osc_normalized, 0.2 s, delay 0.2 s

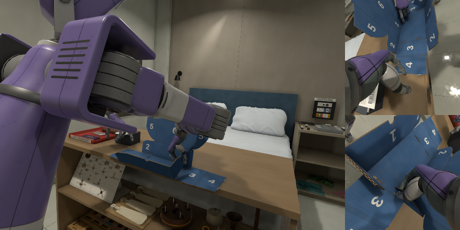R 580 -106 837, 22 -47 -86, 2 88 -48, 0, tips 19 38 123, 21 53 120, 5 47 115, -12 109 122. L 553 310 884, -11 19 -98, -49 84 22, 75, tips 15 -11 124, 21 -57 125, 5 -145 109, -12 -68 122. Base. Camera -211 -473 1192, 86 48 -15, 49 -87 6

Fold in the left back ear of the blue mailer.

[-0.005, -0.002, -0.011, 0.058, 0.004, 0.015, 1.00, 0.000, 0.000, 0.000, 0.000, 0.000, 0.000, 0.000, 0.000, 0.000, 0.000, 0.000, 0.000, 0.124, -0.091, -0.064, 0.008, 0.014, -0.028, -0.65, 0.000, 0.000, 0.000, 0.000, 0.000, 0.000, -0.001, -0.029, -0.024, 0.000, 0.000, 0.000, 0.000, 0.000, 0.000]
